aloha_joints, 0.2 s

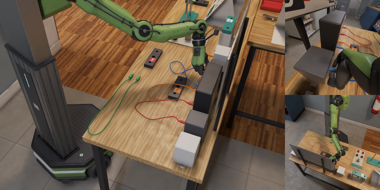R joints 35 39 46 -94 145, 457 -624 43, 30 -30 -91, -93 -30 -21, 8, tips 17 30 106, 18 64 108, 6 43 72, -10 41 64. Torso joints 729. Base. Camera -606 -1188 1042, 52 48 -71, 68 -73 0
[0.606, 0.680, 0.802, -1.644, 2.533, 0.09, 0.017, 0.030, 0.106, 0.018, 0.064, 0.108, 0.006, 0.043, 0.072, -0.010, 0.041, 0.064, 0.729, 0.000, 0.000, 0.000]

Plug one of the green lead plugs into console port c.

[0.576, 0.690, 0.894, -1.723, 2.540, 0.08, 0.017, 0.030, 0.106, 0.017, 0.064, 0.108, 0.006, 0.044, 0.074, -0.010, 0.041, 0.065, 0.729, 0.000, 0.000, 0.000]
